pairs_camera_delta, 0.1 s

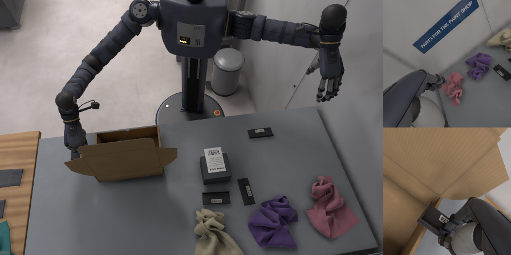R -444 83 1159, -3 49 87, 17 86 -48, 0, tips 15 37 125, 21 50 125, 4 50 124, -13 49 122, -27 49 109. L 423 -146 950, -2 49 87, -14 -86 48, 96, tips 15 12 123, 21 -106 124, 4 -106 125, -13 -107 122, -28 -104 102. Base. Camera 1196, 3 -49 -87

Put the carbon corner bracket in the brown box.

R: position x=+45 y=+8 z=-2 rotation rx=+0.0 ry=+0.4 rz=+0.6 thumb thumb_x=+1 thumb_y=+20 thumb_z=-8 index index_x=-1 index_y=-12 index_z=-4 middle middle_x=+0 middle_y=-4 middle_z=-2 ring ring_x=+0 ring_y=-2 ring_z=-1 little little_x=+0 little_y=+0 little_z=+0 | L: position x=+0 y=+0 z=+0
